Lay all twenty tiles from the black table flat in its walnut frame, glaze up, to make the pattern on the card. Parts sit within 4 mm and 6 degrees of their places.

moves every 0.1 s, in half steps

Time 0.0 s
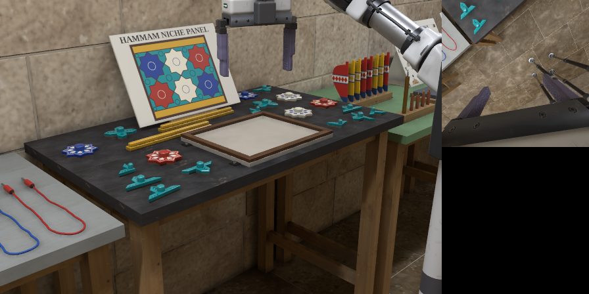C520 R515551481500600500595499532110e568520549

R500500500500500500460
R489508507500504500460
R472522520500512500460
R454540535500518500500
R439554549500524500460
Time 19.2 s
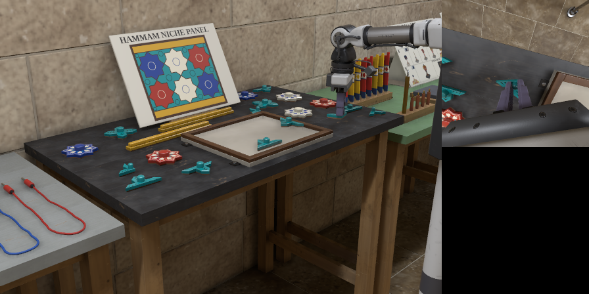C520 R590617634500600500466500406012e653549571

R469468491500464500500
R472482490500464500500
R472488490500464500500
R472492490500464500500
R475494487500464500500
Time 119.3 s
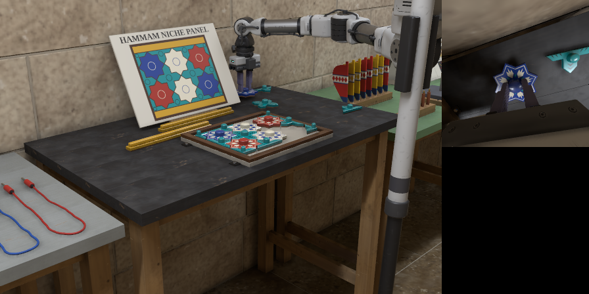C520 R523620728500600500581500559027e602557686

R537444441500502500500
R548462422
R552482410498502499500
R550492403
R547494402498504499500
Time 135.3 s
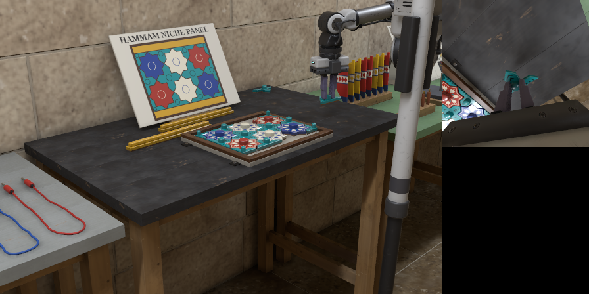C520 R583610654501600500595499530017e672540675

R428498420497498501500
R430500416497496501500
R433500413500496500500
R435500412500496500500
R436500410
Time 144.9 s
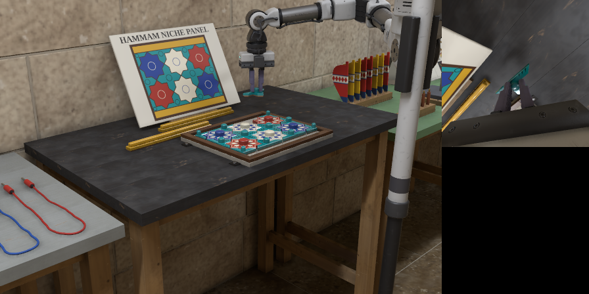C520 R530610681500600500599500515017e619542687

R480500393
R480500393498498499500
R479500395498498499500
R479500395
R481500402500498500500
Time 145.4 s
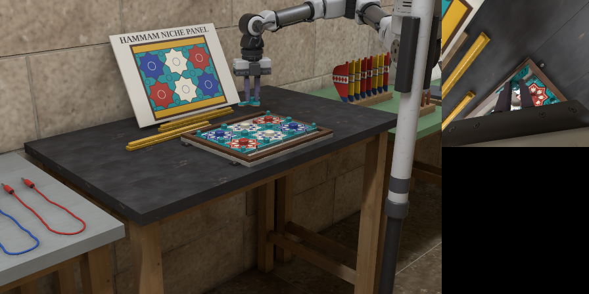C520 R524610652501600500598499517017e607539684

R483502414
R487502434497498501500
R490504454
R496514475
R499524491
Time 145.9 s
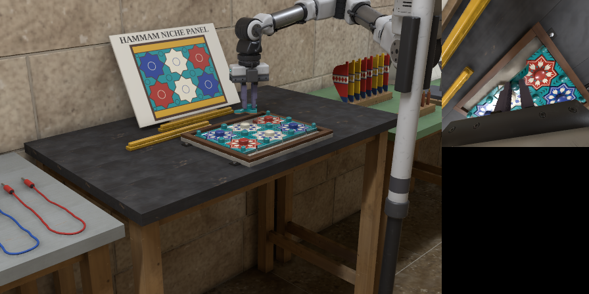C520 R521612636500600500598500519017e598539681

R498516499
R499504502
hold
hold
R500500500
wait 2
R500510500503500499500
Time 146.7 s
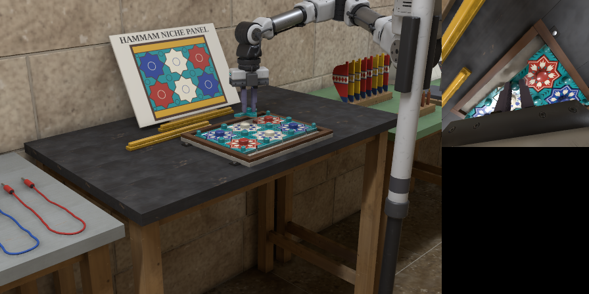C520 R521614636500600499598500519017e598540681

R500522500
R499528502
R499528502
R500522500
R500516500500500500511
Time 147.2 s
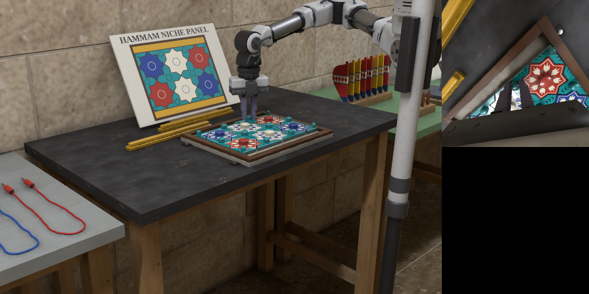C520 R521621636501600500598499519017e596543681

hold
hold
hold
R498496499
R497476497500502500500
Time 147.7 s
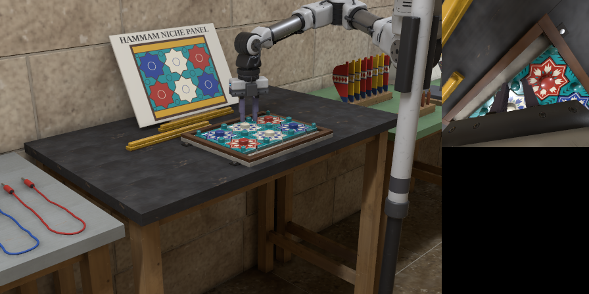C520 R521621636501600500598499519028e596543681

R489458494500506500500
R464460488499518502500
R440474479500530500503
R428486477500536500500
R426494474500536500500
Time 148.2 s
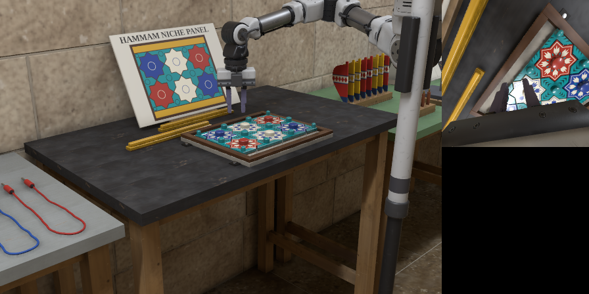C520 R509613632501600500600499499031e587540676

R428496477500536500500
R428498477500536500500
R428500475499536502500
R428500475501536503500
R428502477501536503500
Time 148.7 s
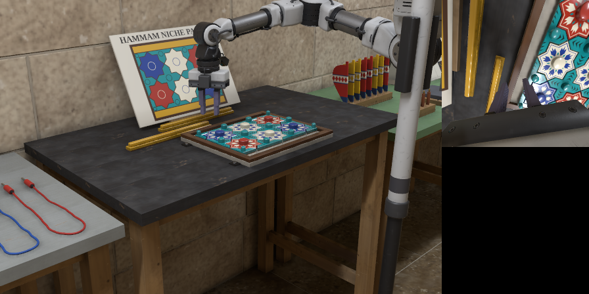C520 R490613626501600500594499465031e570542665

R428504475499536502500
R428506475499536502500
R428508477500536500500
R433512479502534501500
R441516480501530503500
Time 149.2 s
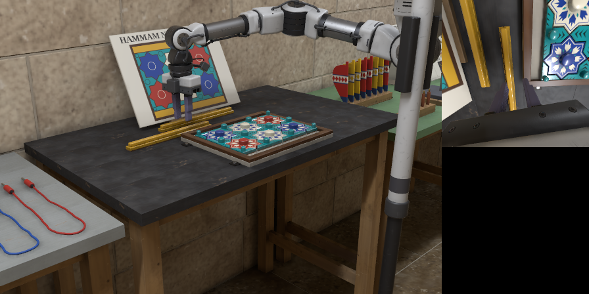C520 R471615619502600500576499436031e555547649

R454516486499522502500
R467512491499516502500
R483506494
R494502498502502501500
hold
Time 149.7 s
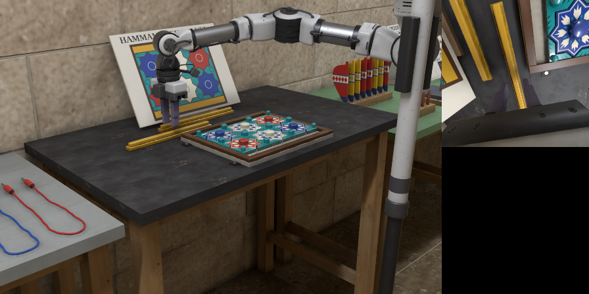C520 R463617616501600500568500426031e549551641

R500500500
hold
hold
R500516500
R500534500
R500538500
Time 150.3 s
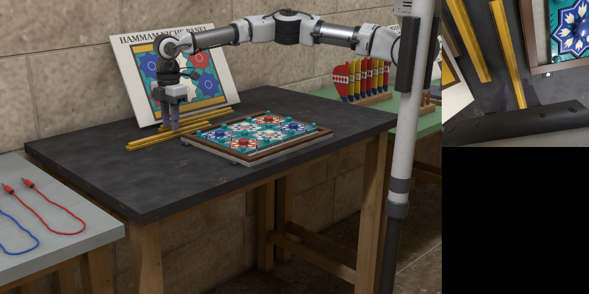C520 R463621616501600500568500426031e549552641

R500528500
R500514500
hold
hold
R500500500499500502479
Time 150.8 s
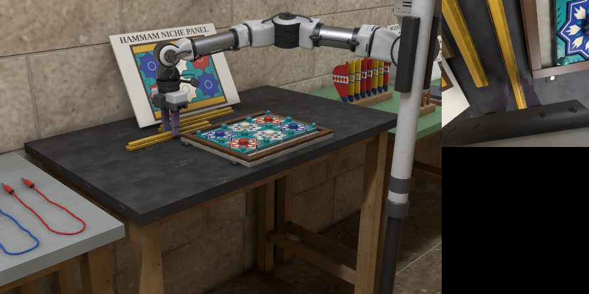C520 R463625616501600500568500426031e549554641

hold
hold
hold
hold
hold
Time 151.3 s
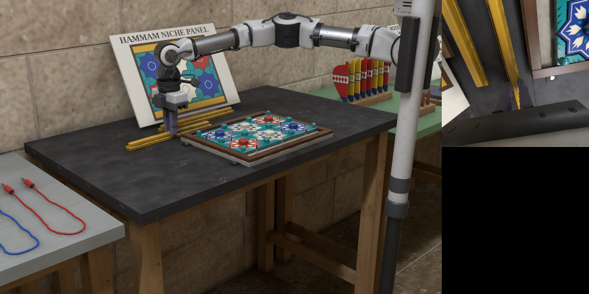C520 R463625616500600500568500426014e549554641

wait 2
R502486501500500500496
R502462501
R519442494
R553436480
R582450471501502498500
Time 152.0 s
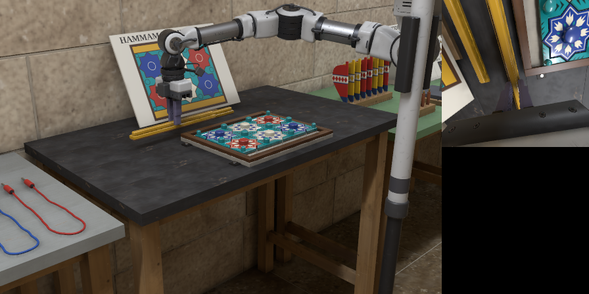C520 R468615615500600500568501426014e553547646

R598470468
R605488466
R607494465
R607496465e550464539
R607498465e546470533
